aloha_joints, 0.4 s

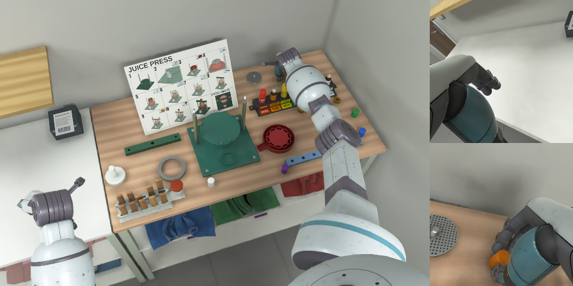R joints 21 61 13 40 31 -53 36, 417 -1084 31, 0 0 -100, 25 -97 0, 17, tips 22 39 152, 34 76 154, 9 76 154. L joints 69 13 -48 86 27 -94 45, 808 -33 291, 0 0 -100, -100 0 0, 119, tips 21 14 152, 30 -130 154, 6 -130 154. Torso joints 568. Base. Camera 157 163 1406, 23 -48 -84, -91 -41 -1
[1.203, 0.221, -0.841, 1.493, 0.467, -1.638, 0.789, 1.00, 0.021, 0.014, 0.152, 0.030, -0.130, 0.154, 0.006, -0.130, 0.154, 0.363, 1.069, 0.219, 0.707, 0.539, -0.933, 0.621, 0.14, 0.022, 0.039, 0.152, 0.034, 0.076, 0.154, 0.009, 0.076, 0.154, 0.568, 0.000, 0.000, 0.000]

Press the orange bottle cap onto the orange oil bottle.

[1.202, 0.222, -0.840, 1.495, 0.467, -1.638, 0.789, 1.00, 0.021, 0.013, 0.152, 0.030, -0.130, 0.154, 0.006, -0.130, 0.154, 0.233, 1.109, 0.303, 0.871, 0.567, -1.040, 0.678, 0.02, 0.024, 0.058, 0.146, 0.032, 0.066, 0.151, 0.008, 0.067, 0.150, 0.568, 0.000, 0.000, 0.000]
